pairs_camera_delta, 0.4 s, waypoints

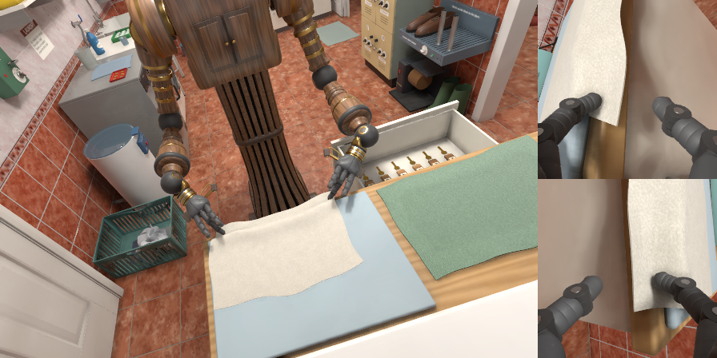R -148 166 954, 74 66 -13, -6 -14 -99, 46, tips 0 -32 145, 23 102 129, 0 31 146, -23 102 129. L 196 55 950, -54 84 -9, 5 14 99, 46, tips 0 32 145, 23 -102 129, 0 -31 147, -23 -102 129. Camera 934, -23 -67 -71

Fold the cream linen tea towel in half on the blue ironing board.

R: position x=+2 y=+2 z=-7 rotation rx=-7.1 ry=+2.6 rz=+0.3 grip=-7 thumb thumb_x=+0 thumb_y=+4 thumb_z=+0 index index_x=+0 index_y=+0 index_z=+0 middle middle_x=+0 middle_y=-5 middle_z=+0 ring ring_x=+0 ring_y=+0 ring_z=+1 | L: position x=+1 y=+1 z=-6 rotation rx=-7.1 ry=+2.5 rz=-0.6 grip=-11 thumb thumb_x=+0 thumb_y=-7 thumb_z=-1 index index_x=+0 index_y=+1 index_z=+1 middle middle_x=+0 middle_y=+8 middle_z=-1 ring ring_x=+0 ring_y=+1 ring_z=+1
